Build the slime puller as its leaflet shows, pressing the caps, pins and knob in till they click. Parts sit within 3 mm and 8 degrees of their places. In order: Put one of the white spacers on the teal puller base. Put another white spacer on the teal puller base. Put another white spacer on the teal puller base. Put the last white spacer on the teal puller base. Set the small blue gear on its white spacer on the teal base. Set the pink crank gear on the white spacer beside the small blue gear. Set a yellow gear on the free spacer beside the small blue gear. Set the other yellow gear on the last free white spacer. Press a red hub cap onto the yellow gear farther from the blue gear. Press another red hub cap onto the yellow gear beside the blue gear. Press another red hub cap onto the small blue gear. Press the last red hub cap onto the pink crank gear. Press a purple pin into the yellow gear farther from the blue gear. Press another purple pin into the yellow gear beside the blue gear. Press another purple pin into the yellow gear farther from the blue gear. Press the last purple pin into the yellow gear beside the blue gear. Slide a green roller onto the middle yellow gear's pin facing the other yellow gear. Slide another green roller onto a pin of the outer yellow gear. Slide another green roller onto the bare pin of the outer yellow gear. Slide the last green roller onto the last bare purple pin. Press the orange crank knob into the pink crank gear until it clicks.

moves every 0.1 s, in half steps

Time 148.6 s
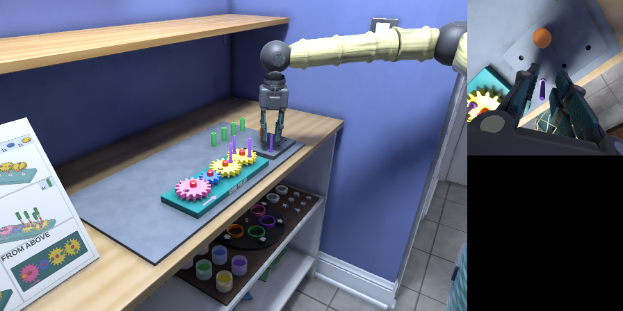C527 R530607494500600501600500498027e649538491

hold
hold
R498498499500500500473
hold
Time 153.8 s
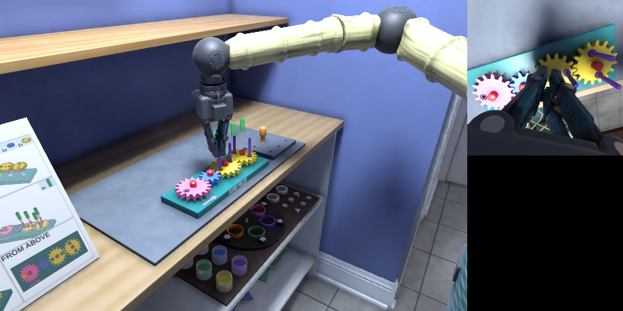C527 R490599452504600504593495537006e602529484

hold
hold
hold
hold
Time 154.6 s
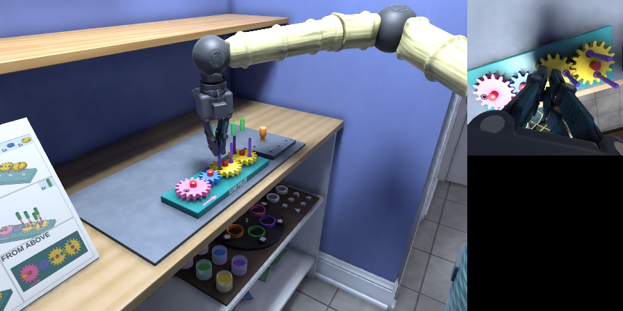C527 R490597452504600505593495537006e602528484

R498496499
R500498500
hold
hold
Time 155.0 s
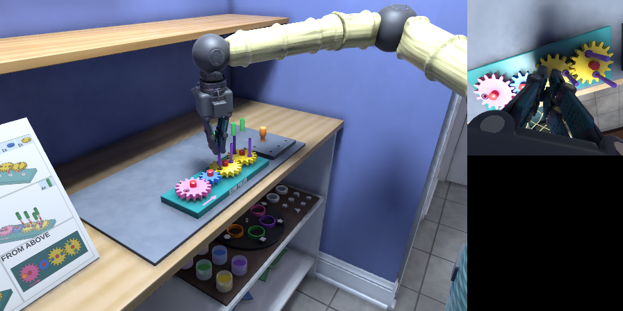C527 R490597453504600505593495537006e602527484

hold
R498502499
R498504499
R500508500
R501508498
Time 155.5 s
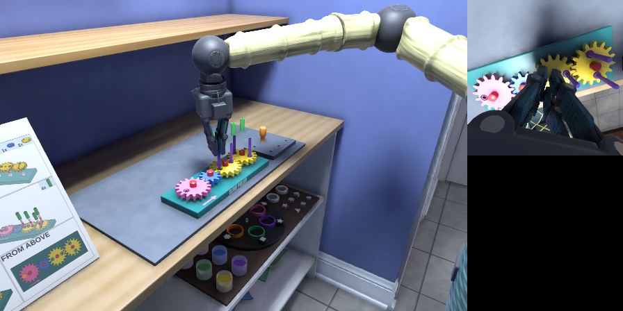C527 R490598453504600505593495537006e602528484

R501510498
R500510500
R502510501
R502512501
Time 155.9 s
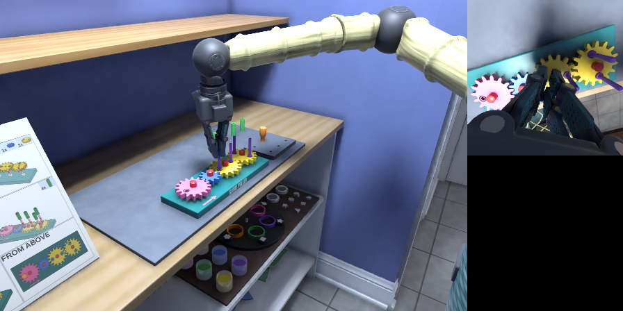C527 R490599452503600505593495537007e602529484

R502514501
R502516501
R502520501
R502522501
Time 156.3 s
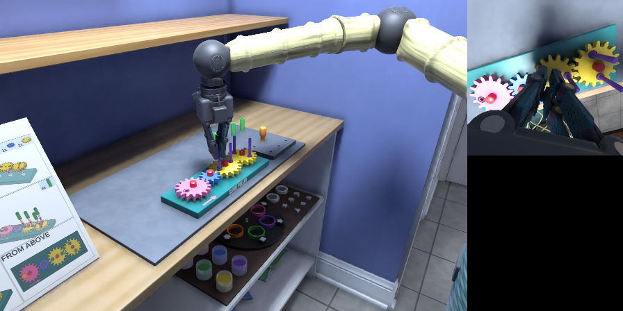C527 R490600452503600505593495537007e602529485

R502526501
R502530501
R499500502500500500500
hold
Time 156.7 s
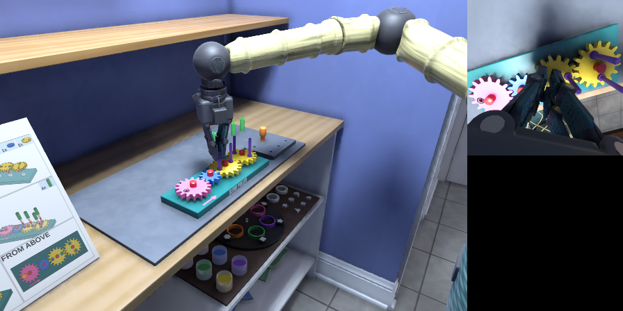C527 R490601453503600504593495537007e602529485

R500502500
hold
R500502500501500498500
hold
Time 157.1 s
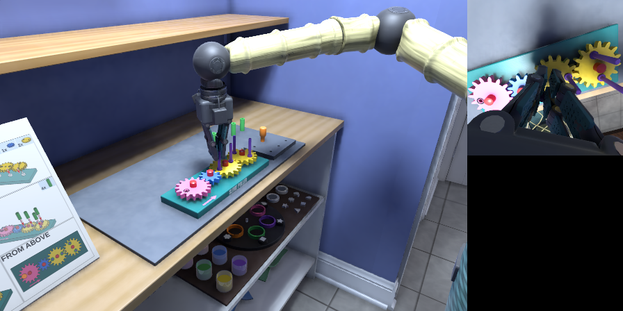C527 R490601453504600504593495537007e602529485

R500502500501500498525
R503500499
R501498498
hold
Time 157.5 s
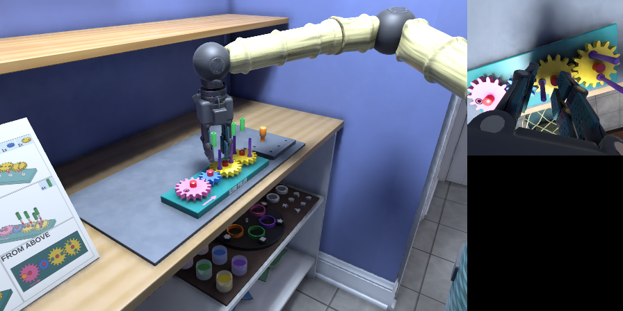C527 R491601453504600505593494537032e602529484

R498496499
R500486500
R499476502500502500500
R492488526499512502500
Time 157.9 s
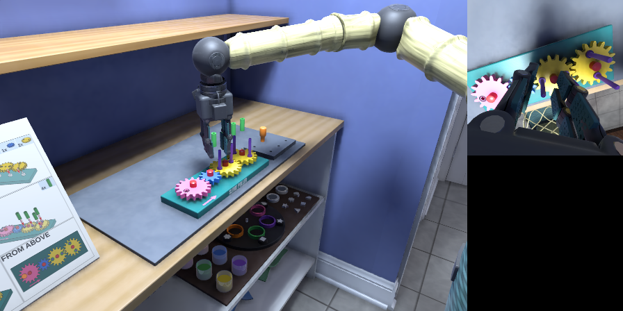C527 R490598453504600505594495535032e602528484

R481512560499526502500
R473528586498544503500
R470532596499558504500
R475532600499564504500
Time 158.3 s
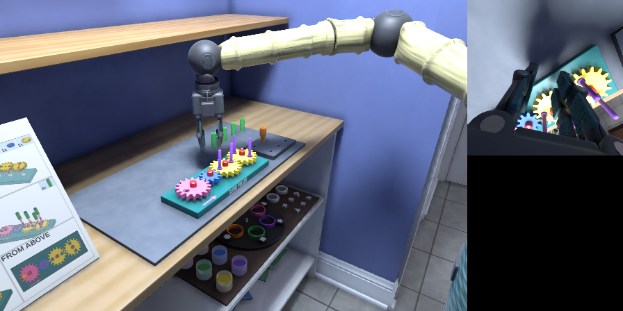C527 R485603470503600502600497506032e601531485

R480534600499566504500e497530505
R486534595499558504500
R488530584499544504500
R492522565501526503500
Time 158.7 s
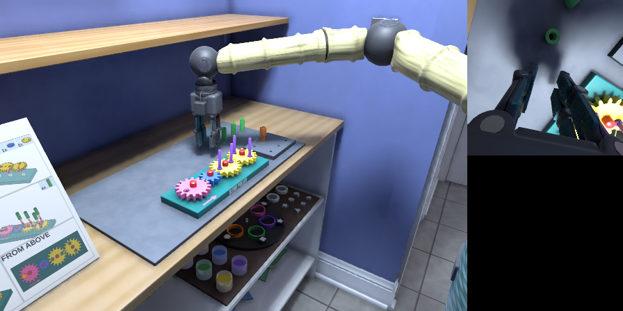C527 R481611492501600500593499462032e600537485

R495514545
R496508524502502501500
R499504509
R500500500
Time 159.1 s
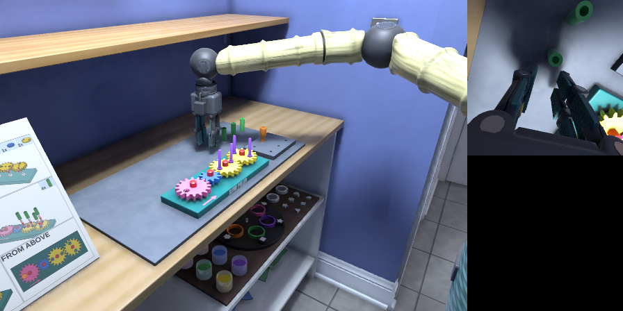C527 R481613497501600500592499460032e599538485

hold
hold
hold
R507506515
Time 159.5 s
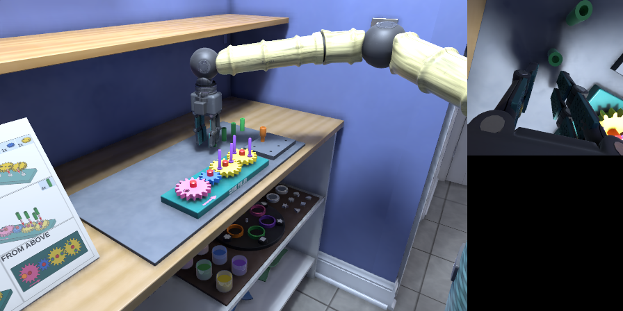C527 R481613497501600500592499460032e599538485

R515510532
R517512536
R515510532
R512506525
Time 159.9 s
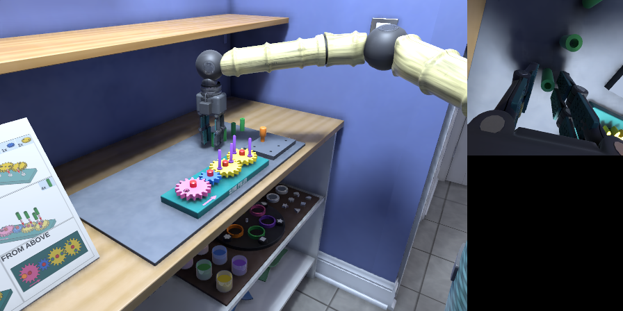C527 R484616505501600500592499460032e601540486

R508502517
hold
hold
hold
hold
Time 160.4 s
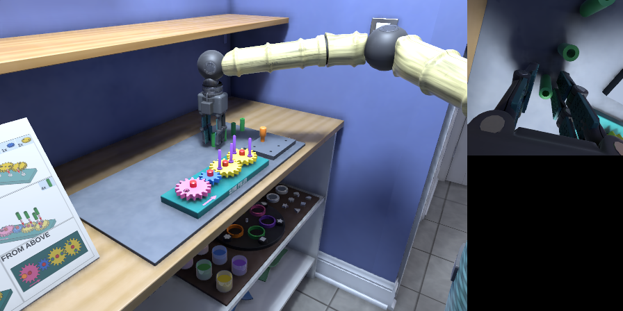C527 R485616506501600500592499460032e602540487

hold
R500500500500500500468
hold
hold
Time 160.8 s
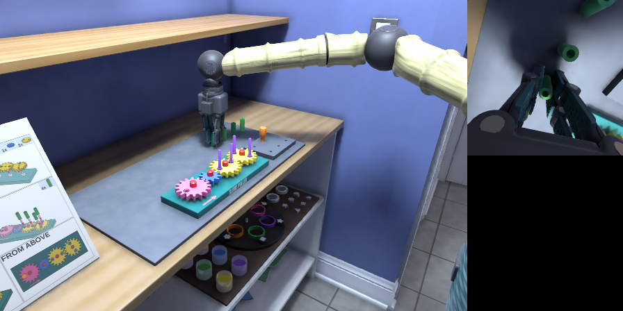C527 R485616506501600500592499460012e602540487

hold
hold
hold
R501492498
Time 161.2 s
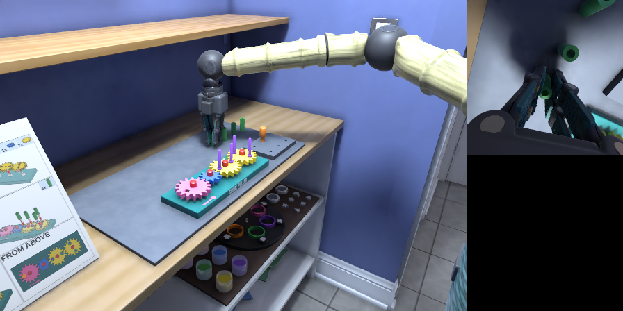C527 R485616506501600500592499460011e602540487

R499480497
R498474499
R498480499
R502488482
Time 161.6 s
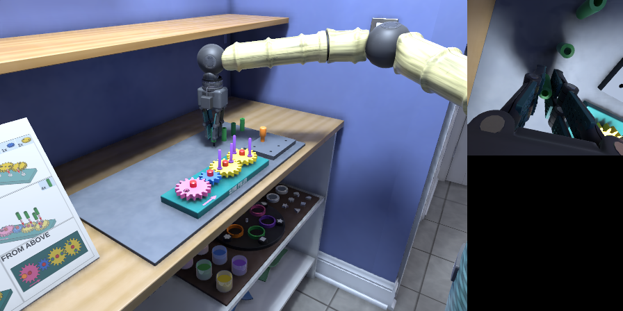C527 R485611506501600500592499460011e602538486

R510492454
R517484429497500501500
R519470419
R520456421497500501500
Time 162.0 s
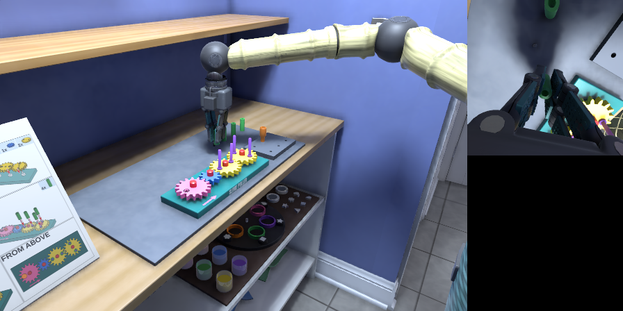C527 R489607491500600500592500460011e607535487

R522448425496500499500
R524442427494500501500
R525442428e526478501
R524448429e522482500
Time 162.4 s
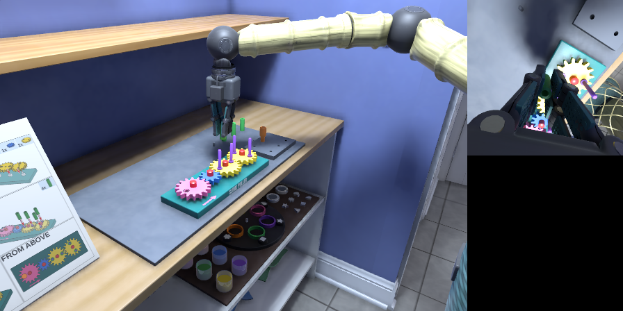C527 R494594475499600498592500460011e613529487

R524460429
R523474435
R519488448
R514498461
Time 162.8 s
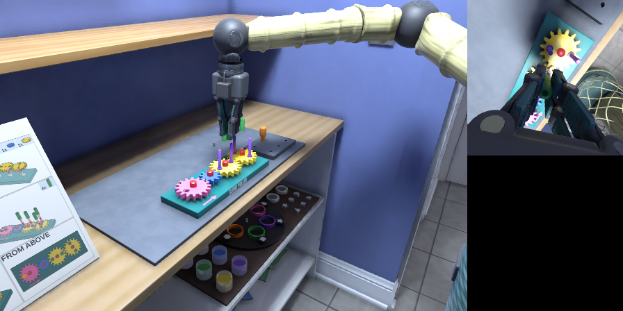C527 R499590462499600498592500460011e617525487

R509500477
R503500488
hold
R499500497
hold
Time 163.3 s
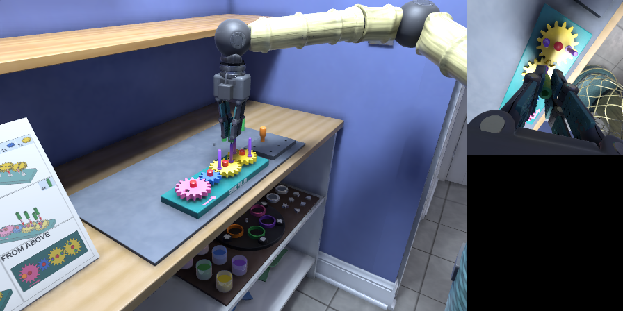C527 R500590460499600497592500460011e617525487

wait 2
R499502497
R499506497
R498510499
R498510499
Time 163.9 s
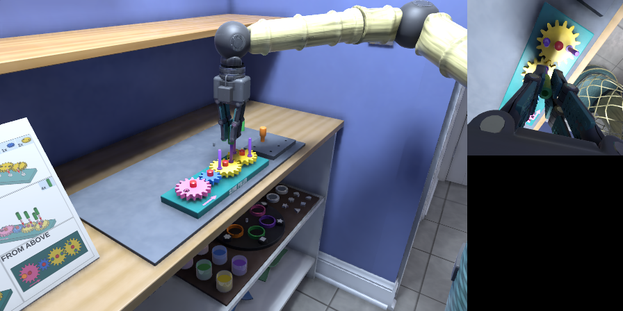C527 R499592460499600497592500460011e617526487

R500510500
R501510498
R499510497
R498510499
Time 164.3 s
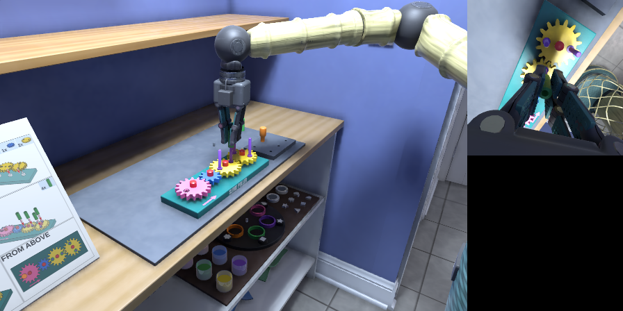C527 R500594460499600497592500460011e617526487

R498512499
R500512500
R501510498
R501510498
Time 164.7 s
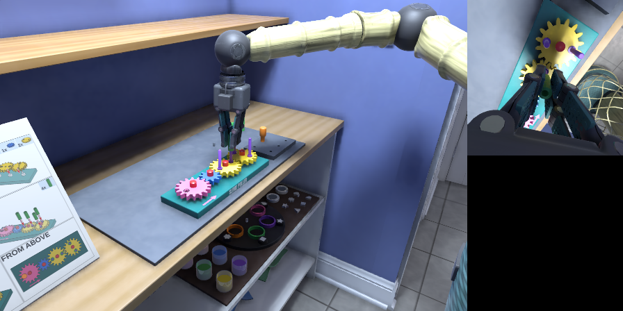C527 R500597460499600497592500460011e617527488

R498510499
R498510499
R499510497
R501510498
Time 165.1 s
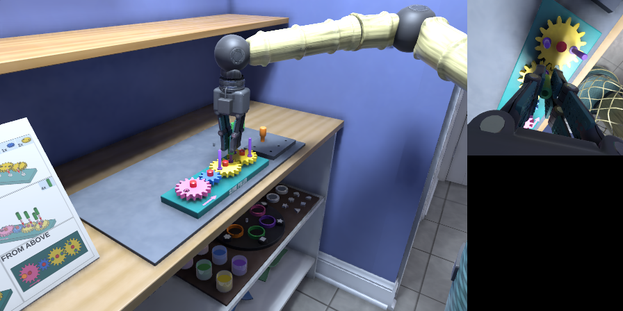C527 R499599459499600497592500460011e616528488

R500510500
R498510499
R499510497
R499508497
